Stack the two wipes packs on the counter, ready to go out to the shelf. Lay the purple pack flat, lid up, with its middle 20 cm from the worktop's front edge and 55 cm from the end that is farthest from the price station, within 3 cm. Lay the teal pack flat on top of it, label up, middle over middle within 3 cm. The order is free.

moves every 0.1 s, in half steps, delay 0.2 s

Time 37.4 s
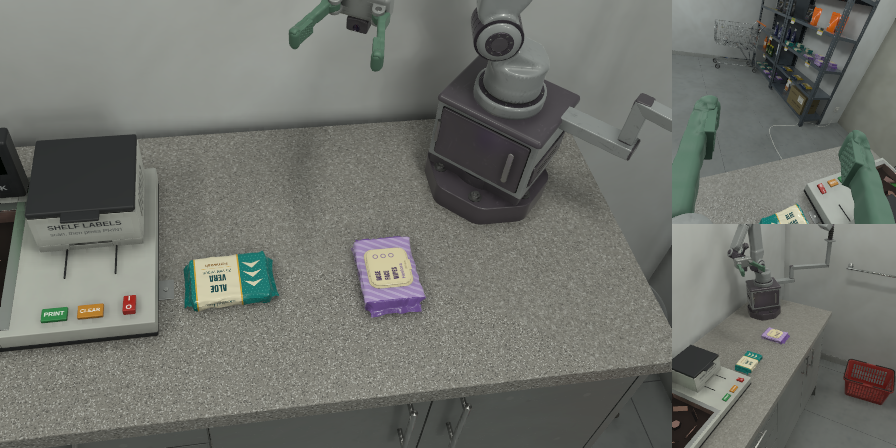C550 R509649447466510406406499534100

hold
R503520492504496500500
R504554480513492498500
R507584470519488497500
R512600465521486498500
R514608466523484497500
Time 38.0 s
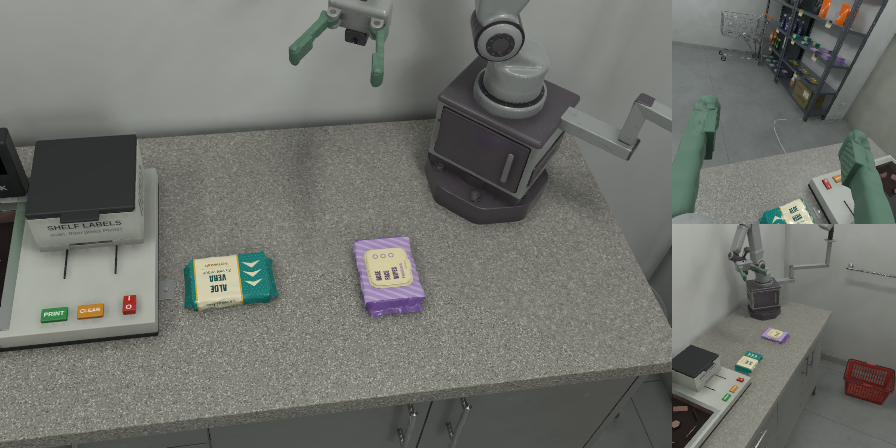C550 R509656444470516406405497530100

R515610468525484496500
R518610469525484496500
R521610471526482498500
R526610476524482499500
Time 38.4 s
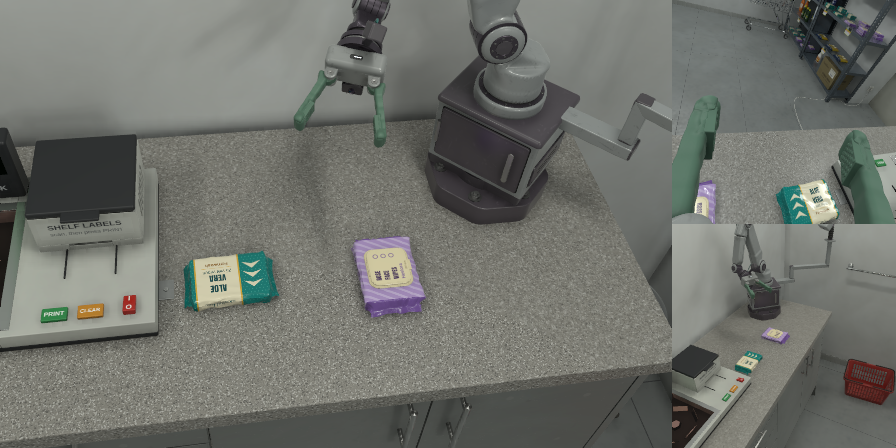C550 R512680436481533407402495518100

R530610480523484497500
R535610485525484496500
R539608489526484498500
R545606495526484498500
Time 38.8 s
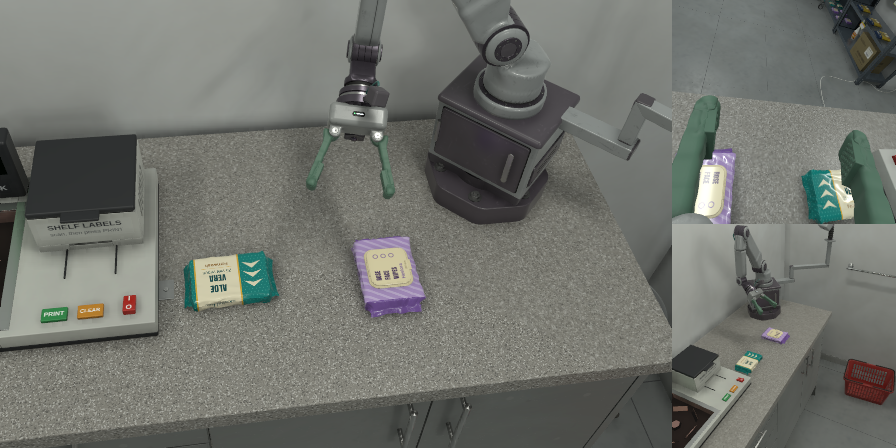C550 R518704431493548413400494505100

R547604501525484496500
R548604507525484496500
R549600513523484497500
R547586521521486498500
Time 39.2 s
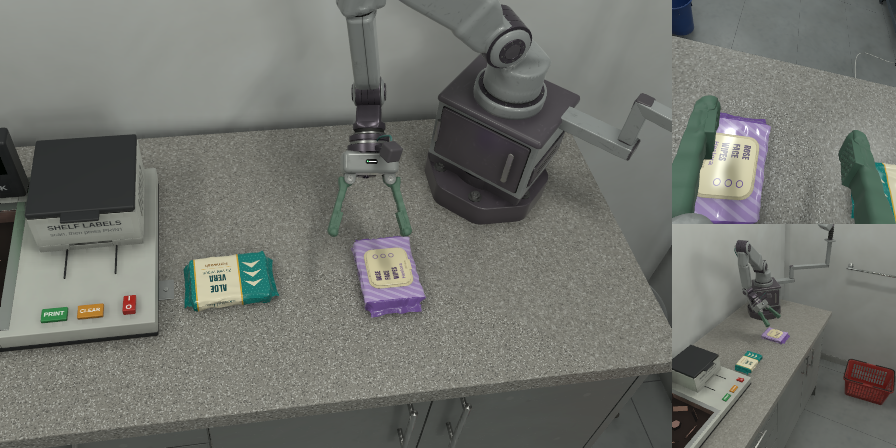C550 R528727430505564423400497491100

R539572525517490498500
R528546520511494499500
hold
hold
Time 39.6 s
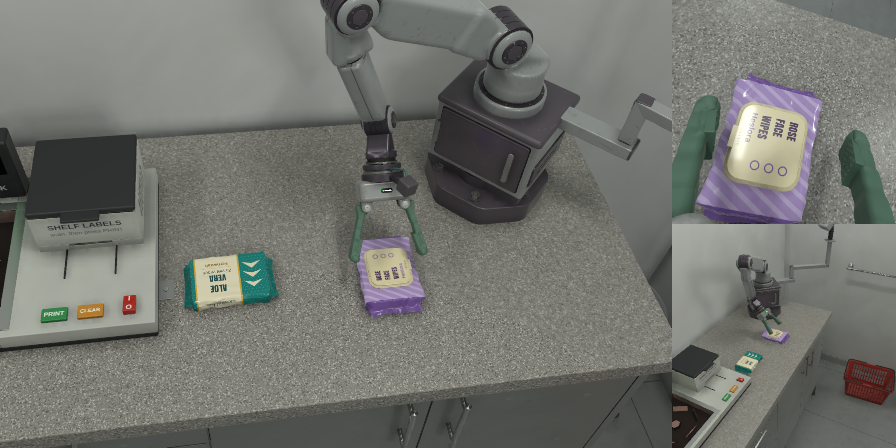C550 R537745435512573433402500482100

hold
R500500500
R499504498
R500518496500504500500
